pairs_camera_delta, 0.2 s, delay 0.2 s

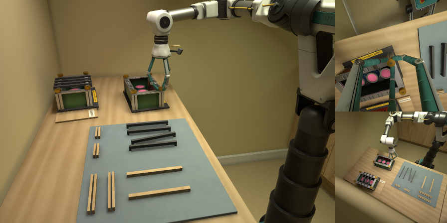R -29 -109 1162, -1 90 44, -54 37 -76, 19, tips 0 -16 199, 15 2 199, -12 12 199. Base. Camera 521, 1 -90 -44

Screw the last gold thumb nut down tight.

position x=-1 y=+0 z=+1 rotation rx=+0.0 ry=+0.1 rz=+0.1 grip=+3 thumb thumb_x=+0 thumb_y=-1 thumb_z=+0 index index_x=+2 index_y=+1 index_z=+0 middle middle_x=-2 middle_y=+1 middle_z=+0 | base forward=+0 left=+0 turn_left=+0.0
